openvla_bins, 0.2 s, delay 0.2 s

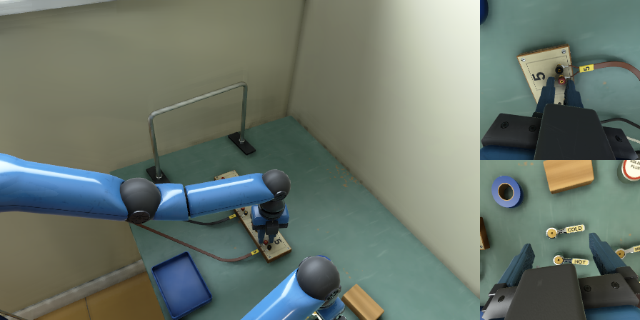R 186 341 802, 20 58 79, 57 59 -58, 94. L 74 221 999, -5 72 70, -99 4 -12, 20. Camera 888, 5 -71 -70

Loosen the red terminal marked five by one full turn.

128 128 128 128 128 128 255 130 128 128 126 158 158 0
